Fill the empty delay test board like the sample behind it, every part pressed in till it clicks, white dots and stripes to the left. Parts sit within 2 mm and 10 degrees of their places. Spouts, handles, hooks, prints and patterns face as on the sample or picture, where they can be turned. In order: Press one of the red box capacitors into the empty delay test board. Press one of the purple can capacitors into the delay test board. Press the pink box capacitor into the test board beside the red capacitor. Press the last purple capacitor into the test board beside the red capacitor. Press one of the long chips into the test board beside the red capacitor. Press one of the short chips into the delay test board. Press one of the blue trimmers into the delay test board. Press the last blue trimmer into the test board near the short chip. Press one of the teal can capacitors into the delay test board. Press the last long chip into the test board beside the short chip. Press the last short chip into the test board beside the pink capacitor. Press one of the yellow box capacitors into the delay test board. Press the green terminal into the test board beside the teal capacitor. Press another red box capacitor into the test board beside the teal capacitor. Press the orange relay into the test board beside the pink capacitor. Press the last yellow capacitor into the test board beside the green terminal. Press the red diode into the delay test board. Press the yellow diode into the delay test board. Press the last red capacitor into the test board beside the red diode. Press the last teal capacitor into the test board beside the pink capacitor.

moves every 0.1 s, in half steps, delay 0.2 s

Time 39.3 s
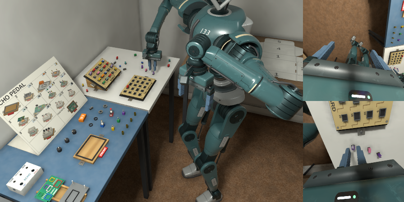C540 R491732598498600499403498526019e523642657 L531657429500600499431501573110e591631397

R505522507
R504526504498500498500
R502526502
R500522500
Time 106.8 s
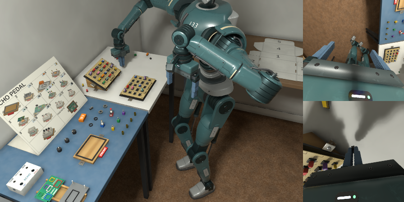C540 R444733614500600500570500571006e489646663 L521657447500600499431501572110e581631415

R541492444500426500500
R543492444500426500500
R543492446500426500500
R541494446500426500500
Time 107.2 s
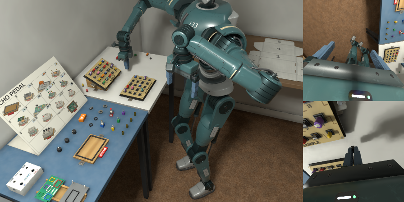C540 R453731602500600501522499598006e486646661 L521657447500600499431501572110e581631415

R541494446500426500500
R541494444500426500500
R541496444498426500500e469500469
R541498446500428498500e465500465
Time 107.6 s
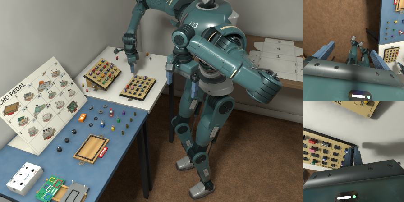C540 R462730590499600501467499594006e481647656 L521657447500600499431501572110e581631415

R539498447500428500500e464502456
R539502447500426500500
R534506455500432500500
R525510464500442500500
